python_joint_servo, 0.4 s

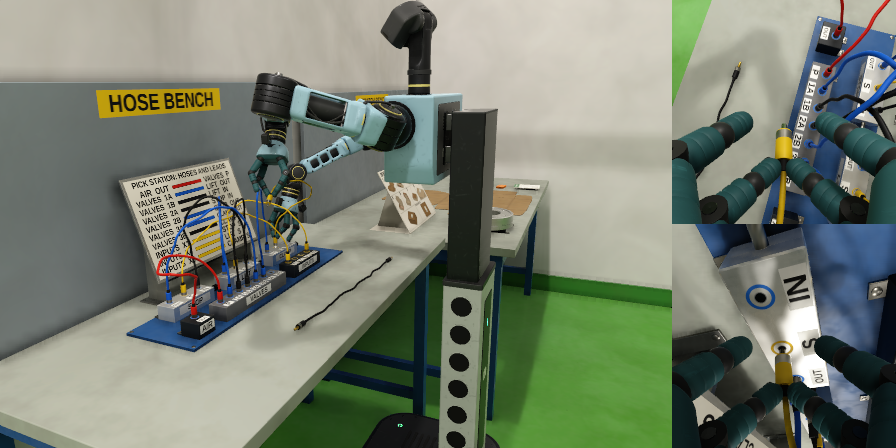R joints 76 22 -104 71 96 -47 -121, 546 -27 89, 10 39 -92, -97 25 0, 40, tips 19 -28 131, 19 28 131, -19 10 131, -19 -9 130. L joints 117 50 -115 120 98 -109 -101, 378 279 313, -13 48 -87, 97 26 0, 40, tips 19 28 131, 19 -28 131, -19 -9 132, -19 9 131. Torso joints 839. Base. Camera -387 1446 574, 42 -87 -25, -90 -43 -2
right.servo_j([1.331, 0.392, -1.813, 1.244, 1.673, -0.816, -2.105])
right.gripper.move(0.040)
right.move_thumb(0.019, -0.028, 0.131)
right.move_index(0.019, 0.028, 0.131)
right.move_middle(-0.019, 0.010, 0.131)
right.move_ring(-0.019, -0.009, 0.130)
left.servo_j([2.043, 0.876, -1.999, 2.087, 1.705, -1.894, -1.761])
left.gripper.move(0.040)
left.move_thumb(0.019, 0.028, 0.131)
left.move_index(0.019, -0.028, 0.131)
left.move_middle(-0.019, -0.009, 0.132)
left.move_ring(-0.019, 0.009, 0.131)
torso.move(0.839)
base.move(0.000, 0.000, 0.000)

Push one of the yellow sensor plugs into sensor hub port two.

right.servo_j([1.331, 0.392, -1.814, 1.243, 1.673, -0.821, -2.105])
right.move_middle(-0.019, -0.007, 0.124)
right.move_ring(-0.019, 0.008, 0.122)
left.servo_j([2.043, 0.874, -1.999, 2.084, 1.705, -1.894, -1.763])
left.move_middle(-0.019, 0.007, 0.124)
left.move_ring(-0.019, -0.007, 0.124)
